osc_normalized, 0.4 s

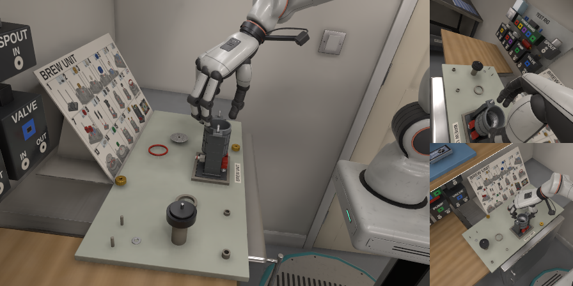R 549 50 1030, 1 0 -100, 69 72 0, 64, tips 21 24 177, 33 109 178, 9 109 178, -14 57 94, -30 56 84. Base. Camera 497 716 1342, 7 -86 -51, -98 -15 12

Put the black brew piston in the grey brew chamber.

[0.003, 0.001, 0.088, 0.000, 0.000, 0.000, 0.06, 0.000, 0.000, 0.000, 0.000, 0.000, 0.000, 0.000, 0.000, 0.000, 0.000, 0.000, 0.000, -0.002, -0.001, 0.007, 0.000, 0.000, 0.000]
